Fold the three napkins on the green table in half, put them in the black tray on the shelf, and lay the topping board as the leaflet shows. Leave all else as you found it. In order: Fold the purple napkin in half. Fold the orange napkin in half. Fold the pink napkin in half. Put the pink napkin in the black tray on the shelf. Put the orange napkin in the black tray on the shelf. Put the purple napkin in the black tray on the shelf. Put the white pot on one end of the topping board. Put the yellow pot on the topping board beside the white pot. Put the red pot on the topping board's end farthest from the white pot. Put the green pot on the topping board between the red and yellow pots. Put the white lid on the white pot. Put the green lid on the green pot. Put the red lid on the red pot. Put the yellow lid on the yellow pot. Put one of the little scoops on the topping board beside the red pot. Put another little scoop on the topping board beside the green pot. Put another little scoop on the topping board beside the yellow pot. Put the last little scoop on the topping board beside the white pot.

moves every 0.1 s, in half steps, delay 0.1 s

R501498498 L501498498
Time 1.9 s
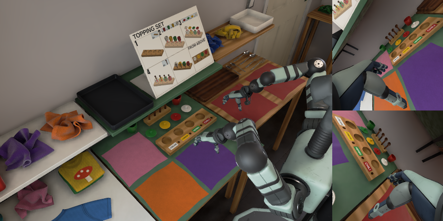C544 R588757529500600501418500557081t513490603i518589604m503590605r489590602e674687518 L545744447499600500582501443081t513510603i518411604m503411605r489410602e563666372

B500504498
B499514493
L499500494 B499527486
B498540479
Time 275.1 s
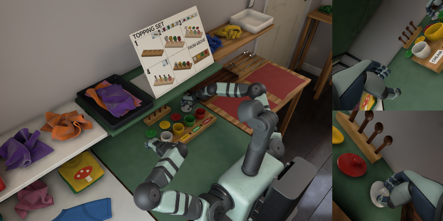C544 R527785559492599507426490567027t513520604i517559605m503559605r490559602e612720514 L484758453484596521560526424045t513489605i518432605m503432605r490431602e484708364

Rt500504500i500496500m500495500r500495500
Ri500496500m500495500r500495500
Rt500504500i500496500m500495500r500495500
Ri500496500m500495500r500495500
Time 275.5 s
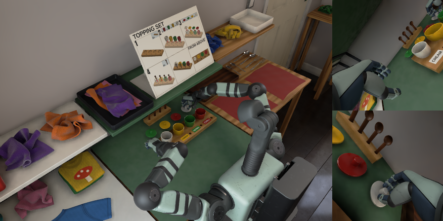C544 R527785559492599507426490567017t513523604i517554605m503552605r490553602e612720514 L484758453484596521560526424045t513489605i518432605m503432605r490431602e484708364

Rt500504500i500496500m500496500
Rt500504500i500496500m500499500
Rt500504500i500496500
Rt500504499i500498499m500498499r500497500
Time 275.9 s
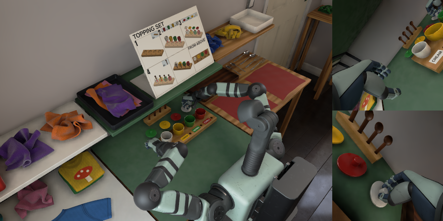C544 R527785559492599507426489567012t513526605i517551606m503550606r490549602e612720514 L484758453484596521560526424045t513489605i518432605m503432605r490431602e484708364

Rt501510497i500495498m500495498r500496500
Rt501514495i500493497m500494498
Rt501510497i500494498m500495498
Rt501511497i499493498m500495498r500498500
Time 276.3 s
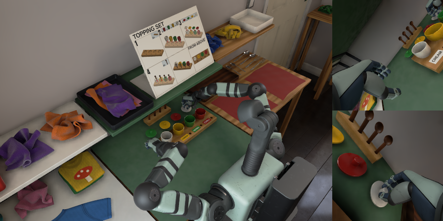C544 R527785559492599507426490567009t513528604i518550605m503549605r490545602e612720514 L484758453484596521560526424045t513489605i518432605m503432605r490431602e484708364

Ri499493498
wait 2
R502490497502500504500
R502480494505500506500
R503474492507500507500
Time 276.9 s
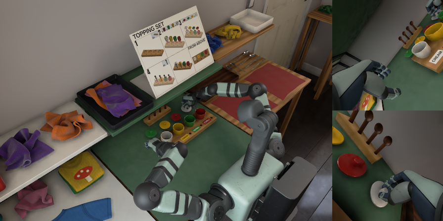C544 R527784559491599508426488566009t513528604i517550605m503548605r490543602e612720514 L484758453484597521560526424045t513489605i518432605m503432605r490431602e484708364

R504472491507500507500
R505466486507498507500
R504462483507498507500
R505460479506498509500
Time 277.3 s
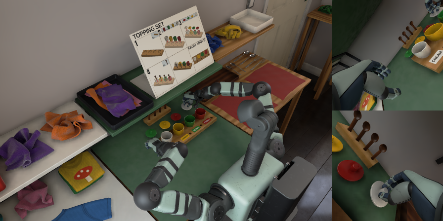C544 R528778557485598513427480565009t513528604i517550605m503548605r490543602e617717513 L484758453484596521560526424045t513489605i518432605m503432605r490431602e484708364

R503458471506496509500e527494497
R503460468507496507500
R501464467505496503500t500511496
R497472462502496501500
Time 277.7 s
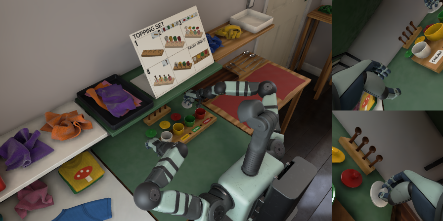C544 R528770551480596518426473562009t513528604i517550605m503548605r490543602e622715512 L485758453484596521560526424045t513489605i518432605m503432605r490431602e484708364

R490476454500494500500
R486480447497494498500
R480480440496492495500
R477482435498492496500
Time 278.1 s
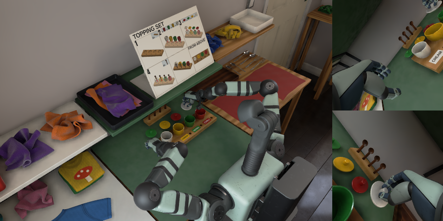C544 R526765541480597516424474559009t513528604i517550605m503548605r490543602e623712510 L485758453484597521560526424045t513489605i518432605m503432605r490431602e484708364

R473484433498492496500
R473488433496492495500
R472490435496492495500t500513496i500492497m501495498
R469494435496492495500t500515495i500491497m501494498
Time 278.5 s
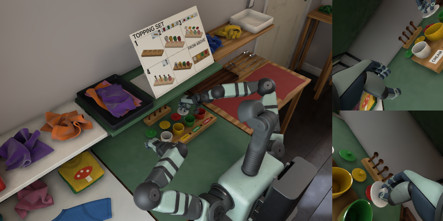C544 R520763527482598513419478555009t513528604i517550605m503548605r490543602e617706506 L484758453484596521560526424045t513489605i518432605m503432605r490431602e484708364

R467498436496492495500e459490486
R463500431496492495500i499490496
R461500429496492495500
R460498428496492495500
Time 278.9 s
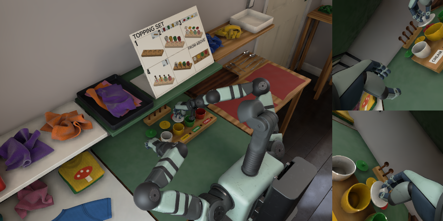C544 R512763513486599509416483551008t512528604i518549605m503549606r490543602e609703502 L484758453484597521560526424045t513489605i518432605m503432605r490431602e484708364

R460500428496492495500
R461502437496492495500
R465502442496494495500t502516494i499491497
R471502453498496496500
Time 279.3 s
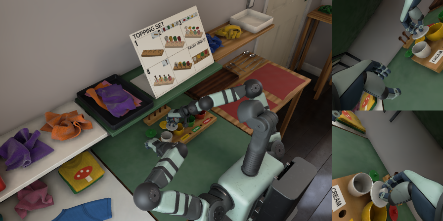C544 R504763498489599506412488546008t512528604i518549605m503549606r490543602e598700496 L484758453484596521560526424045t513489605i518432605m503432605r490431602e484708364

R476502464
R482502473500498500500
R486506481
R491508489
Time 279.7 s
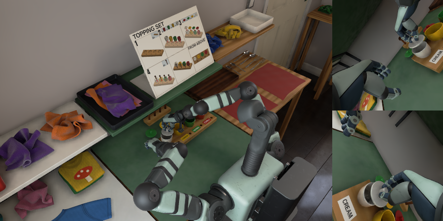C544 R499764491491599505411490545008t513529604i517550605m503549606r490543602e591700491 L484758453484596521560526424045t513489605i518432605m503432605r490431602e484708364

R494510491
hold
hold
R503498499
